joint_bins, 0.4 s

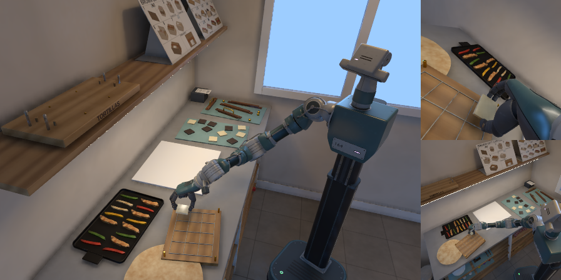R joints 30 36 -15 79 6 -75 61, 635 -423 74, 13 -1 -99, 60 -79 9, 47, tips 16 15 124, 24 77 125, 6 77 125, -10 43 56, -22 42 51. Torso joints 796. Base. Camera 1265 269 1009, -64 -56 -53, -67 74 3

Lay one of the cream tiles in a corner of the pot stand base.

130 123 125 120 124 135 129 86 128 128 128 128 128 128 128 128 128 128 128 128 128 128 128 128 128 128 128
